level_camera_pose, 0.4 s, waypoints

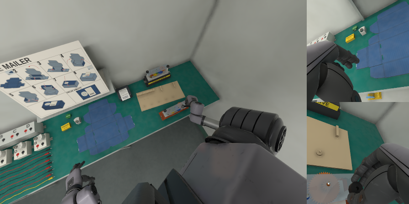R 284 818 306, -1 100 0, 19 0 98, 18, tips 14 29 124, 22 62 125, 5 63 125, -12 41 56, -27 39 52. L -397 723 -166, 0 100 0, 74 0 -67, 96, tips 15 12 123, 26 -105 124, 5 -106 125, -16 -106 122, -40 -102 103. Base. Camera 1729, 0 93 36, 100 0 0
R571705327499600500519500598018t500500500i500500500m500500500r500500500l500500500 L401681208500600500574500433096t500500500i500500500m500500500r500500500l500500500 B500500500

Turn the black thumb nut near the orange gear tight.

R571705326500600500592500540003t502515496i500495499m500492497r500502499 L401681209500600500574500433096
